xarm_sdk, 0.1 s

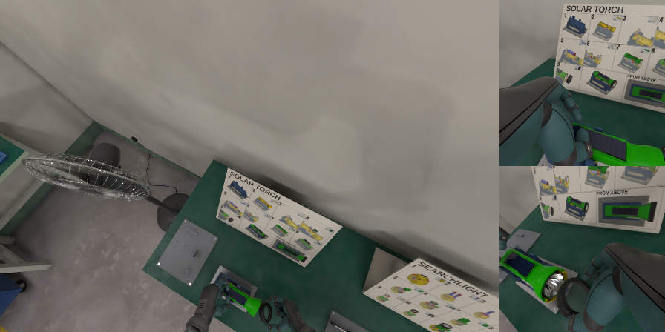R 24 -81 871, -19 77 -61, 94 -4 -34, 37, tips 14 10 124, 15 80 125, 6 45 63, -10 43 56. L 78 62 921, 12 -53 -84, -97 -23 0, 5, tips 18 -33 106, 18 -62 108, 6 -43 74, -10 -40 66. Base. Head 6 69. Camera 216 6 1789, 36 4 -93, 10 -99 0
right.set_servo_cartesian([24.2, -81.1, 871.2, -150.5, -45.6, 65.8])
right.set_gripper_position(328)
right.move_thumb(14.5, 10.5, 124.3)
right.move_index(15.3, 80.3, 125.5)
right.move_middle(6.2, 44.7, 63.2)
right.move_ring(-9.9, 42.8, 55.8)
left.set_servo_cartesian([78.5, 61.9, 921.2, 179.9, -33.0, -76.9])
left.set_gripper_position(45)
left.move_thumb(17.5, -32.6, 106.1)
left.move_index(18.4, -61.8, 107.7)
left.move_middle(6.0, -43.5, 74.3)
left.move_ring(-10.0, -40.2, 65.9)
base.move(0.0, 0.0, 0.0)
head.move(5.8, 68.8)

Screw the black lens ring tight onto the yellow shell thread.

right.set_servo_cartesian([24.8, -78.1, 877.0, -140.3, -53.4, 47.8])
right.set_gripper_position(194)
right.move_thumb(15.9, 25.0, 123.0)
right.move_index(16.3, 66.4, 124.0)
right.move_middle(6.2, 44.3, 63.2)
right.move_ring(-9.9, 42.4, 56.1)
left.set_servo_cartesian([78.7, 61.7, 921.2, 179.9, -33.0, -76.9])
left.set_gripper_position(47)
left.move_thumb(17.5, -32.1, 106.0)
left.move_middle(6.1, -43.6, 74.2)
left.move_ring(-9.9, -40.2, 66.0)
base.move(-0.1, 0.1, 0.0)
head.move(5.7, 68.8)
